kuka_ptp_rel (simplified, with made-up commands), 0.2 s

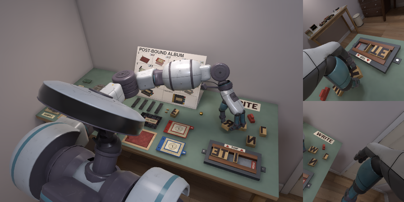R joints 81 87 -8 109 -93 91 -161, 604 -558 301, 0 0 -100, 100 0 0, 119, tips 21 -14 152, 30 130 154, 6 130 155. L joints 123 8 -79 79 111 -74 -44, 691 -245 83, -3 2 -100, 39 92 0, 32, tips 22 -32 153, 30 -84 154, 6 -83 155. Torso joints 273. Camera -74 -317 817, 65 42 -64, 50 -86 -6

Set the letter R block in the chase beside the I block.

R: PTP_REL {A1 -0.36, A2 0.29, A3 0.01, A4 0.11, A5 0.15, A6 -0.38, A7 0.06}
L: PTP_REL {A1 0.74, A2 -1.00, A3 -1.51, A4 3.78, A5 -2.54, A6 4.46, A7 11.40}
L: GRIP(17.0)
SET_torso({t1 1.1})
